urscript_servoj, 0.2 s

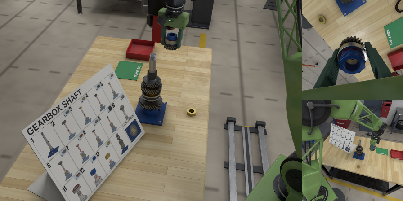R joints 8 18 108 0 54 66, 707 -96 1126, 0 0 -100, 96 27 0, 54. Torso joints 576. Base. Camera -21 924 1772, 50 -63 -60, -76 -65 4
servoj([0.1470, 0.3083, 1.8890, 0.0019, 0.9402, 1.1450])
rq_move(123)
set_torso([0.576])
set_base([0.000, 0.000, 0.0000])

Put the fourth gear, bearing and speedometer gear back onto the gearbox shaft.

servoj([0.1292, 0.2712, 1.8307, 0.0016, 1.0356, 1.1631])
rq_move(147)
set_base([0.000, 0.000, 0.0004])
